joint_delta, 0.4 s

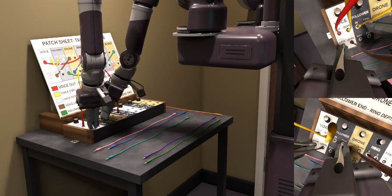R joints -34 64 22 78 3 -9 -2, 488 97 64, 37 24 -90, 54 -84 0, 6. L joints 8 56 23 100 -38 -16 2, 448 202 67, 25 -14 -96, -49 -87 0, 6. Torso joints 844. Base. Camera -342 953 409, 58 -78 -24, -80 -59 -3

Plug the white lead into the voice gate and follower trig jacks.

R500500500500500501499515 L500505497498494502505515 B500500500
